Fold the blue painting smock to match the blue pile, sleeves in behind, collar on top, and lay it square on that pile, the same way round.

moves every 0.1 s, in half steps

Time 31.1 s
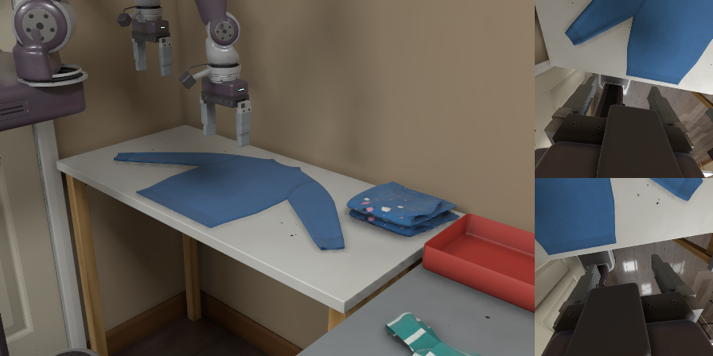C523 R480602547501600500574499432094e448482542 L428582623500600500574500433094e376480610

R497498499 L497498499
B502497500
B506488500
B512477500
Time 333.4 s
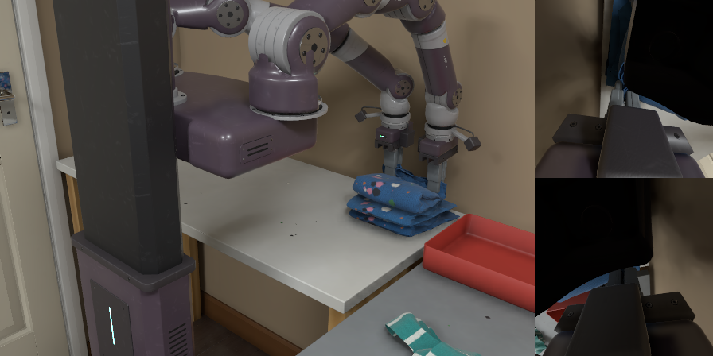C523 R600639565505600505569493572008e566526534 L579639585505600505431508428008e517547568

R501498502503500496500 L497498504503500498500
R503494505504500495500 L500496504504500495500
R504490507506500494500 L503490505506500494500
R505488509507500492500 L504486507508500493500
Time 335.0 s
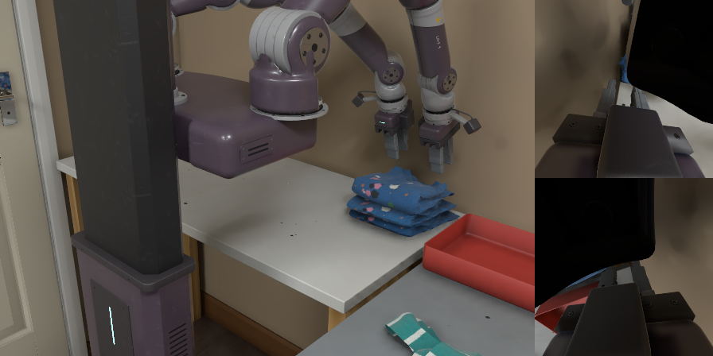C523 R604624568522595522566469569030e561512529 L582625588521595522434531431030e515527564

R486466487496500505500 L486466487496500505500
R485468485494500506500 L485468485496500505500
R484470484494500506500 L484470484496500505500
R482474485495500503500 L482474485496500505500
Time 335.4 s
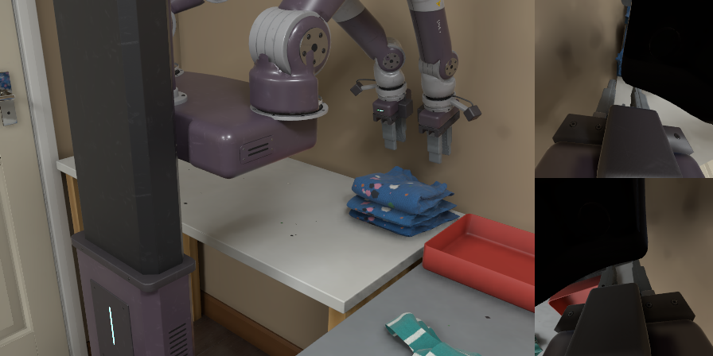C523 R601618565518597519567474570030e559505528 L579618585518596519434527430030e513520563

R482476485497500502500 L482476485496500505500
R482480485497500504500 L481480486496500505500
R483484486496500505500 L483484486495500503500
R487486489 L486488487497500502500
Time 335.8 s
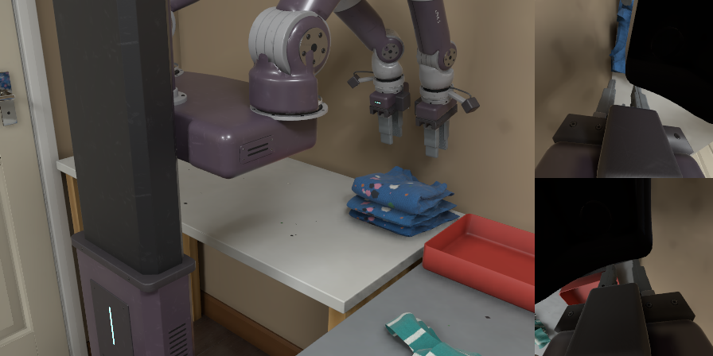C523 R598614562516597517567477570030e558501526 L576614582516597517433523430030e512515563

R488490491497500502500 L488490491498500501500
R492494493 L490494494
hold
hold
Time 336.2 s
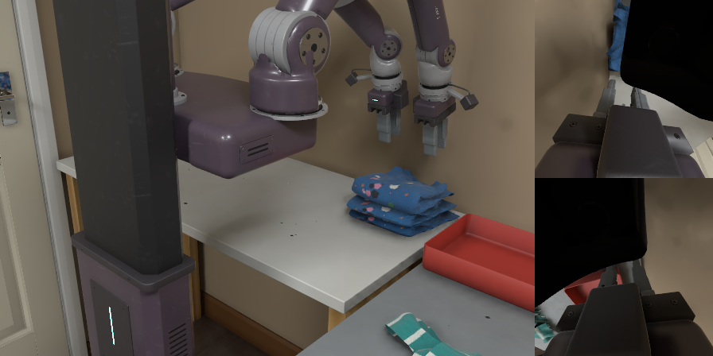C523 R596613560515598515567479571030e557499525 L574613581515598515433522429030e511514562

hold
B495500500
B483500500
L494496497500500500500 B469500500
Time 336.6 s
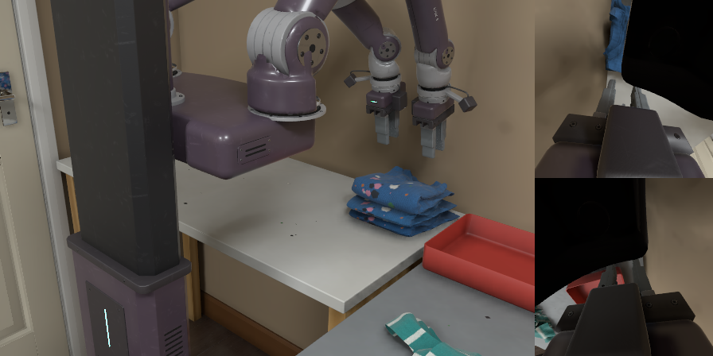C523 R594613558514598515567480571030e555499523 L572613578515598515433521429030e509513560

B461500500
B463501500
B475501500
hold
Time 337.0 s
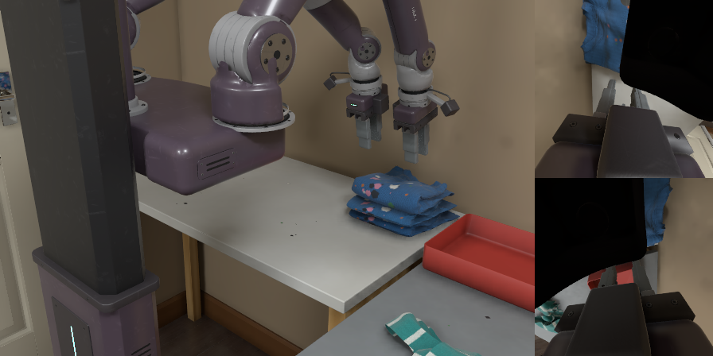C523 R582611545515598516567478571030e544499513 L560611566515598516433522429030e499514549

hold
hold
L501500502
hold
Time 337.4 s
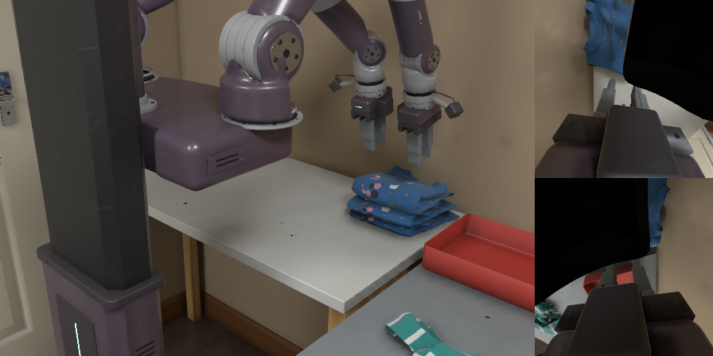C523 R585614549514598515567480571030e545500513 L563614569514598515433521429030e499514550

hold
hold
hold
hold
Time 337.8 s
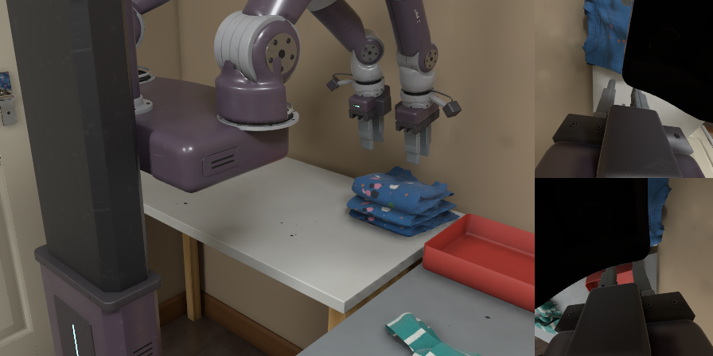C523 R584613547515598515567479571030e545499513 L562613568515598515433521429030e499514550

hold
R494496497503500498530 L493496495501500497530
R491496491504500495500 L491496491501500493500
R490498490503500494500 L489498492501500490500
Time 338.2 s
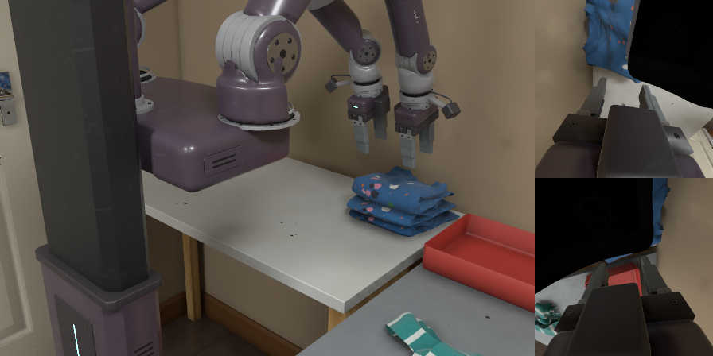C523 R584613547516597517567477571060e544499512 L562613568517597515433523429060e498513549

R491500491505500493500 L489500492500500488500
R489502492507500492500 L491502491497502486500
R489502492509500491500 L490502490496502484500
R488502491508500489500 L487504489493502483500
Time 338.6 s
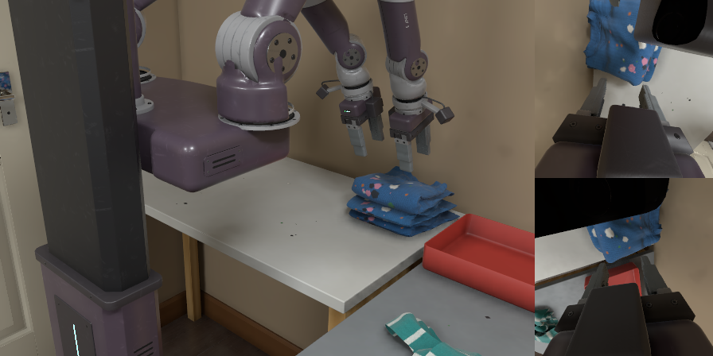C523 R582613545523595522565468569060e542498510 L560613565529595513436529429060e495509549

R488502486507500487500 L486504487490504483500
R489504488507500487500 L488504486492504482500
R489506488509500488500 L488506486496502481500
R488508486511500487500 L489508488499500482500
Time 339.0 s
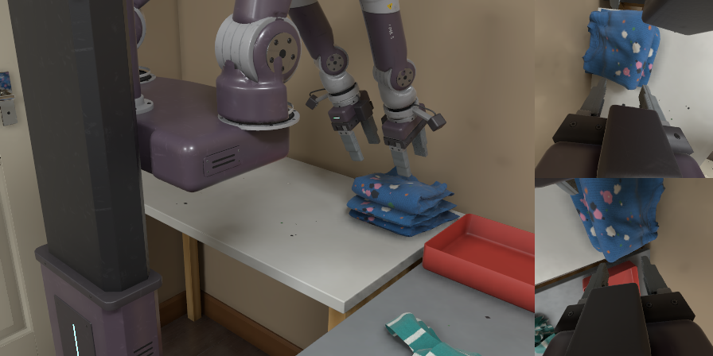C523 R580614543532591528562458566060e534503504 L558615563541591508439535429060e493507550

R486512483511500487500 L487508489502500483500
R486516483509502488500e459540463 L486512487502500483500e498502497
R485518485509500488500e484520484 L488514486502500483500e497510495
R484520488511500487500e500508500 L490518487502500483500e499518494
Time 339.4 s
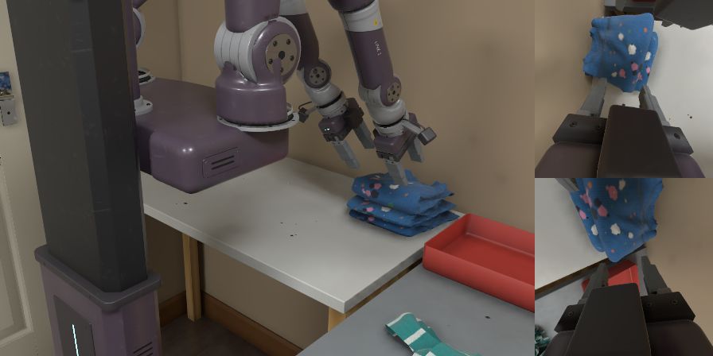C523 R578617540540585533558448563060e525510496 L556617561551585510443542430060e492508549

R484522488511500487500e507510505 L489522488502500483500e502524495
R487524485511500487500e510516506 L488526486506500483500e505530488
R488524486514500488500e514524504 L489528488515498485500
R492522491514500488500e516528505 L492526491523494487500e507520484
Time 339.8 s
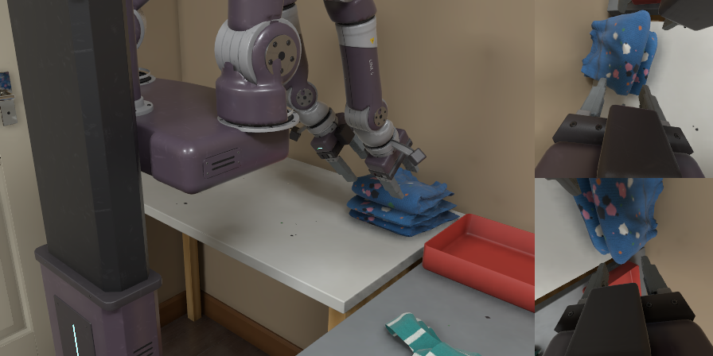C523 R575623537549576542552436557060e527514497 L554624558562577517450555433060e493514546

R494520494514498488500 L494522494526490490500
R496520497515498489500 L496522497530490492500
R497518499514498492500 L499520498529490495500
R497516499512498493500e527526508 L500516500528490500500
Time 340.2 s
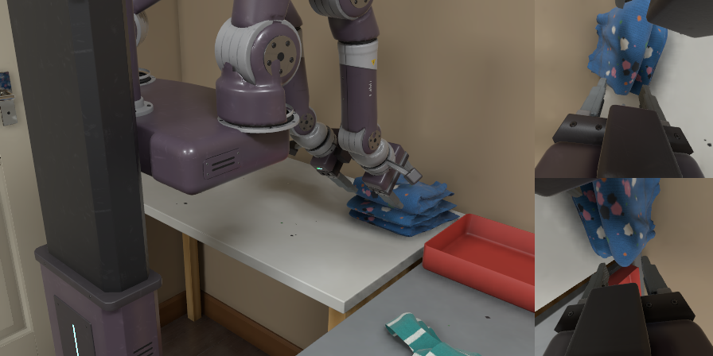C523 R575628537553568551546427550060e530520498 L553629558563568537458571443060e496522537

R498514501510498497500 L498514501524490505500
R500512500506498499500 L501512502520490507500
R501510502504498500500e518516504 L499512503517490509500
R499508503504498500500 L499508503514492508500
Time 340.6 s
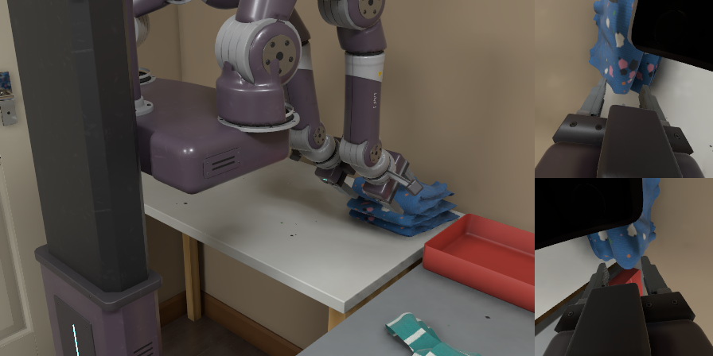C523 R576631537553565555545424547060e535525499 L554632558556565551457576451060e500528531

R499508503 L501508502513494507500
R501504502502500499500 L500504500507496505500
hold
hold
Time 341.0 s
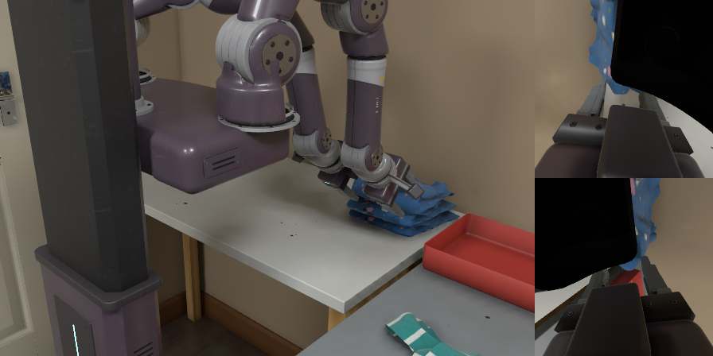C523 R576632537553564555544423547060e536527499 L554633558553565555456576453060e501530528

hold
R499502503 L500502504
R504506507e516508512 L504506507
R509508511 L508508509
R510512513 L510508513
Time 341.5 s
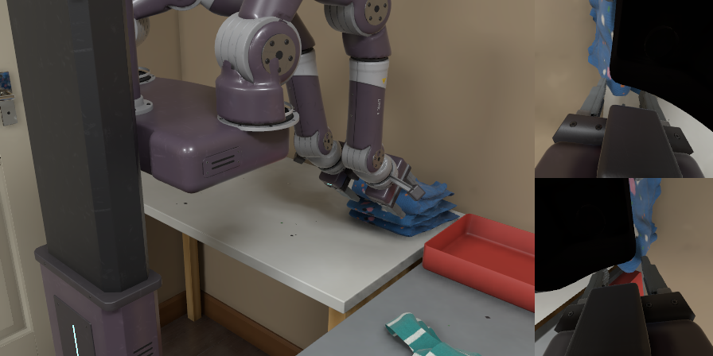C523 R577633539553564555544424547060e538528501 L556634559553565555456576453060e501532529

R510512513 L508510514
R510512513 L509510511502500499500
R507508512 L508508509
R505506509 L505508509
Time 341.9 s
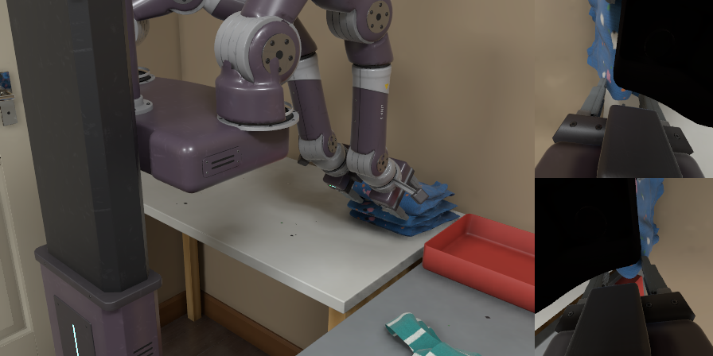C523 R580636542553564555544423547060e539531502 L558636562553564556456577454059e502535531

hold
R501502502
L500502504
hold
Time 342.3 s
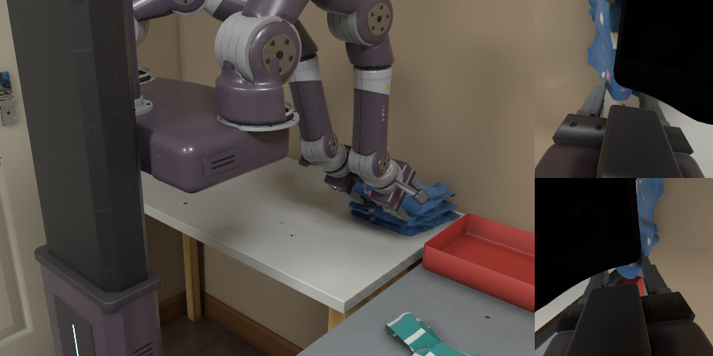C523 R581637542553564555544424547060e540532503 L558637562553564555456577453060e502535532

hold
hold
R497498499500500500496 L498500501500500500496
hold
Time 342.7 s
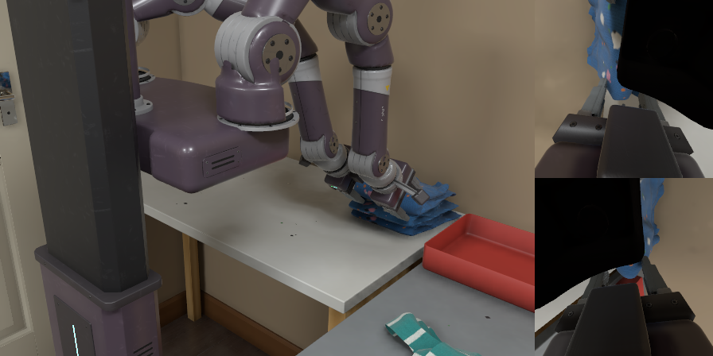C523 R581637542553564555544423547060e540532503 L558637563553564555456577453058e502535532

R498498501 L498498501500500500496
hold
L497498499502500499496
hold
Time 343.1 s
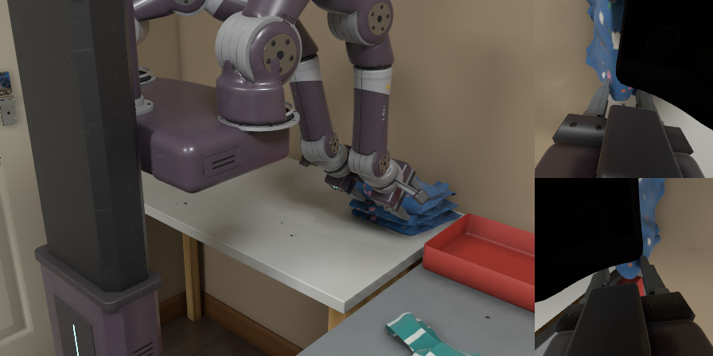C523 R581637542553565555544424547056e539532503 L558637563553564556455577454048e502535532

R497498499500500500496 L497498499500500500496
hold
R498498501500500500496 L497498499499500498496
hold
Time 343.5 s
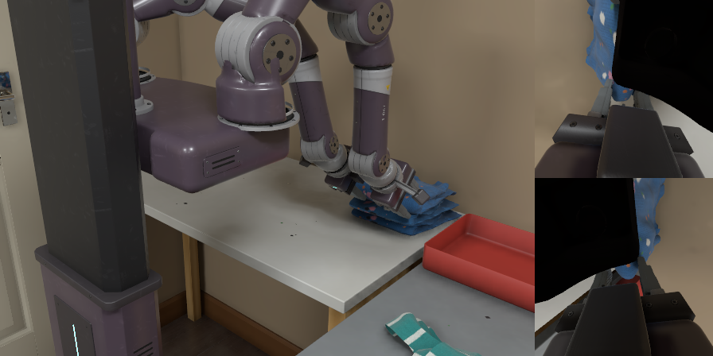C523 R581637542552565555545424547048e540532503 L558637563553564555456577453040e502535532

R498498501502500499496 L498498501500500500496
L498498501
R497498499500500500496 L497498499500500500496
hold
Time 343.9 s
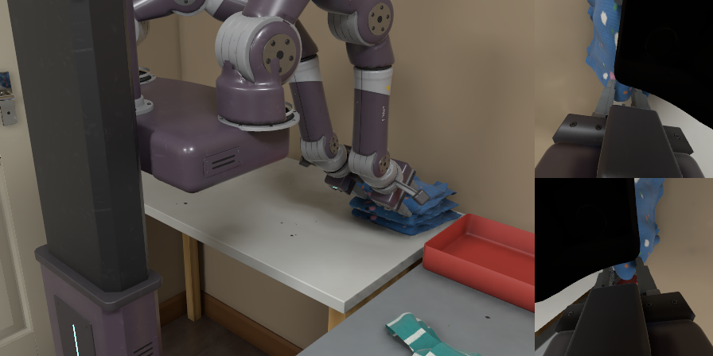C523 R581637542553564556545423546040e540532502 L558637563553564555456577453032e502535532

R497498499499500498496 L496498500500500500496
hold
R496498500500500500496 L498498501500500500496
hold
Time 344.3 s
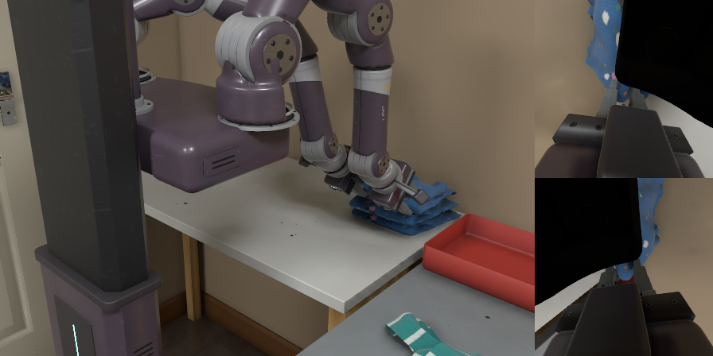C523 R580637542553564556544423547032e539532503 L558637563553564555456577453024e502535532

R498498501500500500496 L497498499500500500496
hold
R497498499500500500496 L497500499500500500496
hold
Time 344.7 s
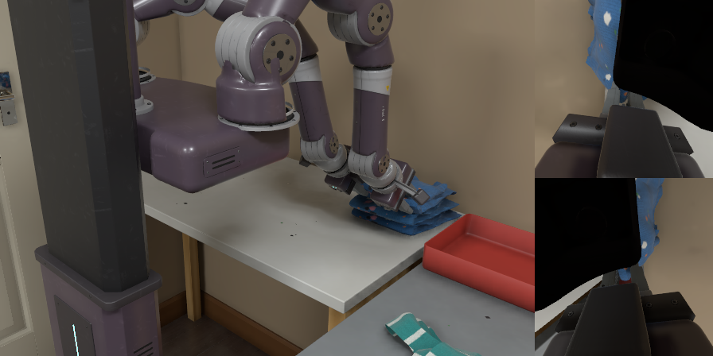C523 R581637542553564556544423547025e539532503 L558637563553564555455576454018e502535532

R497498499500500500496 L498498501500500500496
hold
R498498501500500500496 L497498502500500500496
L496498500
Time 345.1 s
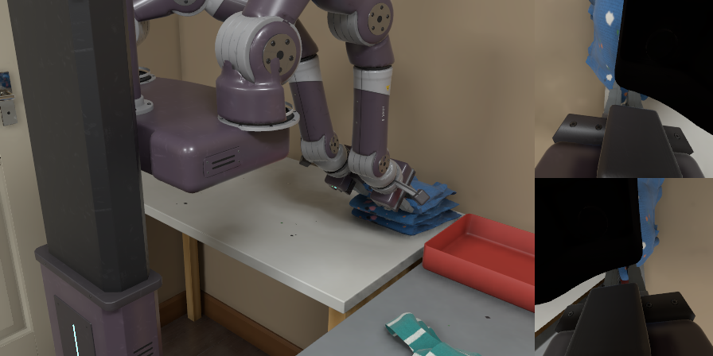C523 R581637542553564556545423547018e540532503 L558637563553564555455576454014e502535532

R497498499500500500496 L497498499499500498496
hold
R497498499500500500496 L498498501500500500497
L497498499500500500497
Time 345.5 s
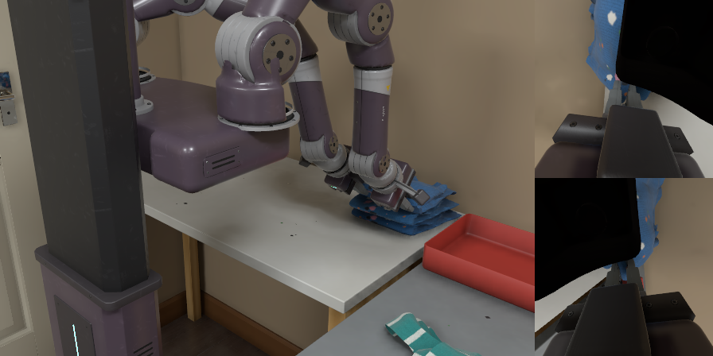C523 R581637542552564556545424547014e540532502 L558637563553564555456576453013e502535532

R498498501499500498496 L497498499500500500505
hold
R497498499500500500496
hold
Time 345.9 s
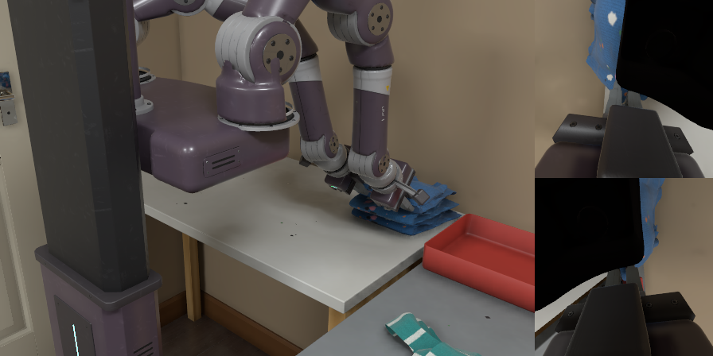C523 R581637542553564556544423547013e539532503 L558637563553564555456576453012e502535532

hold
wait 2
R496498497 L495500498
R494500497 L494500497
R493500495 L493500495
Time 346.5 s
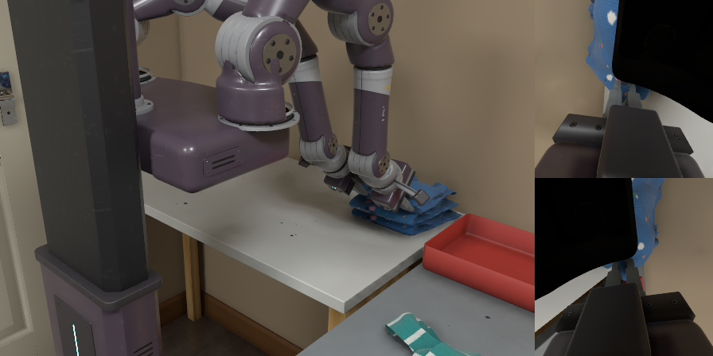C523 R580637542553564556544423547013e539532502 L558637562553564555456576453012e502535532

R492500493 L492500493
R491500491e508500502 L492500493
R491500491e510502506 L492500493
R493500495e505502502 L493502495
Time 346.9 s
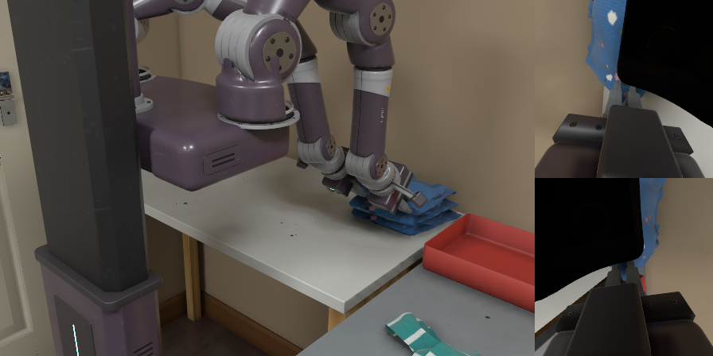C523 R579638540553564556544423547013e541532503 L557638561553564555456577453012e502535530

R493502495e501502502 L493502495e497502499
hold
hold
hold
hold
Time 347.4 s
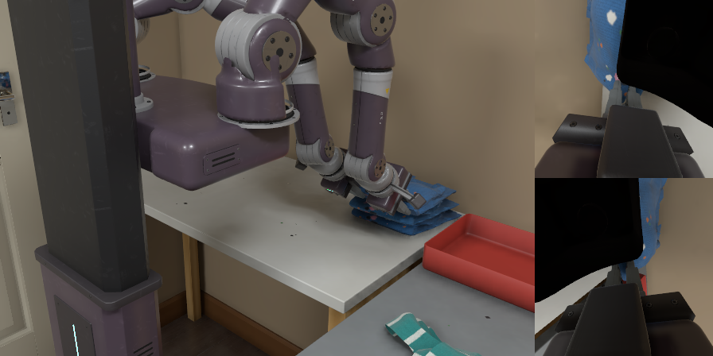C523 R578638540553564556544423547013e541532503 L556638560553564555456576453012e502536530

hold
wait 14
R496498497 L495498498
R494498497 L494498497
R493498495 L493500495
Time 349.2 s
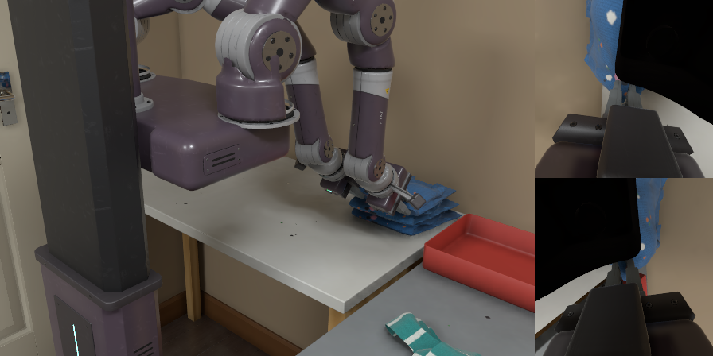C523 R578638539553564556544423547013e541532503 L556638560553564555456577453012e502536530

R493500495 L493500495
R493500495 L493500495
R493498495 L493498495
hold
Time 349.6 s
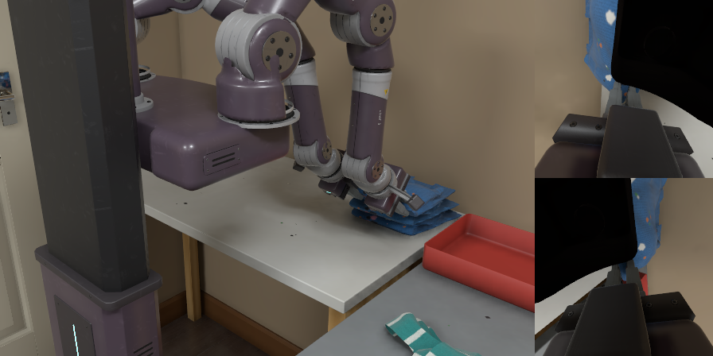C523 R577638539553564556544423547013e541532502 L555639559553564555456577453012e502536529

L497498499
hold
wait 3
R497498499500500500537 L497498499500500500538
hold
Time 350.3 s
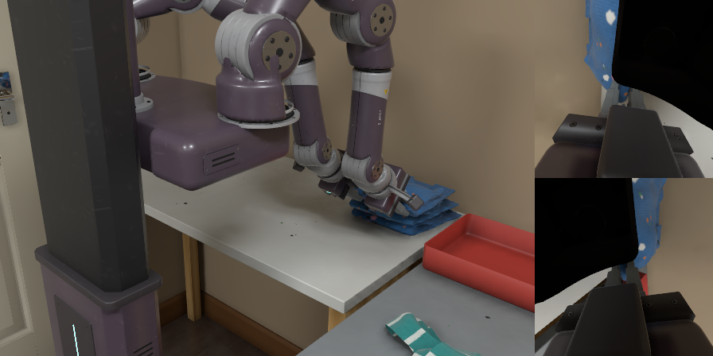C523 R577638538553564556544423547013e541532502 L555638559553564555456576453035e502536529

hold
hold
hold
hold
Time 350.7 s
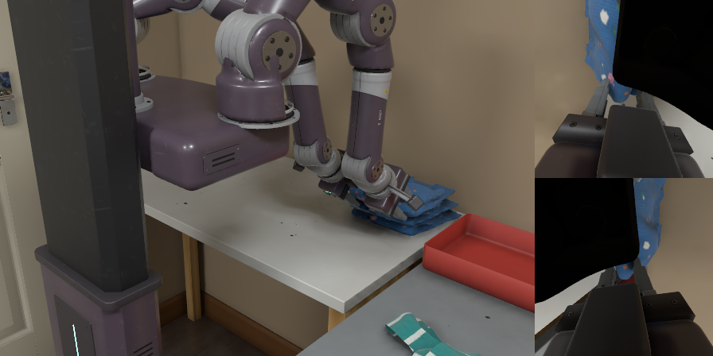C523 R577638538553564556544423547033e541532502 L555638559553564555456576453050e502536529

hold
hold
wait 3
R493496495 L494496497
R487490489 L488490491
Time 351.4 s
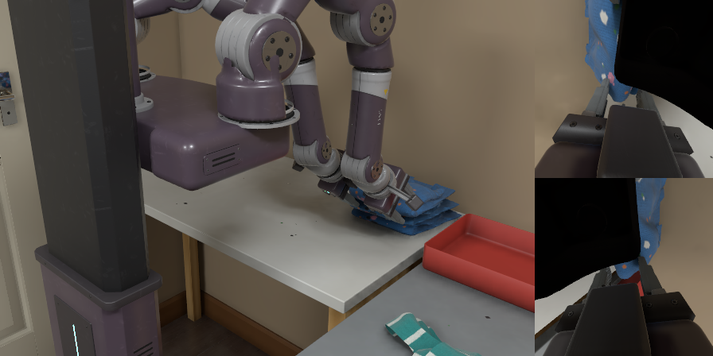C523 R576638538552564556545424547050e540532502 L554638558553565555455576453050e501535529

R482484485 L481484483
R479480479 L477480479
R477474479 L477474479
R478470480498500501500 L479470479
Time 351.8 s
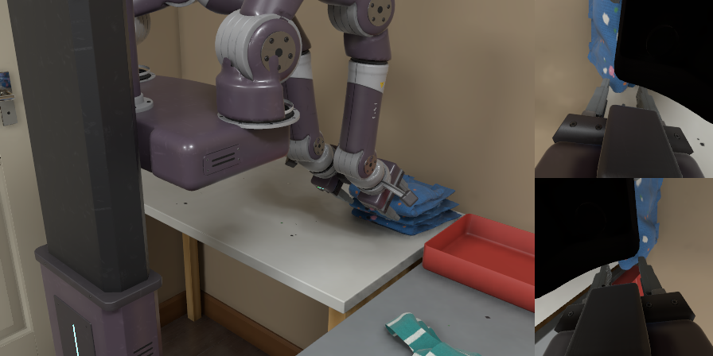C523 R572633533552565555545424547050e539528500 L550633554553564555456577453050e500531525

R481464483497500502500 L481464483497500504500
R484460484496500505500 L483460486494498506500
R486458487494500506500 L487456489494498506500
R488456491494500506500 L491454491494500506500
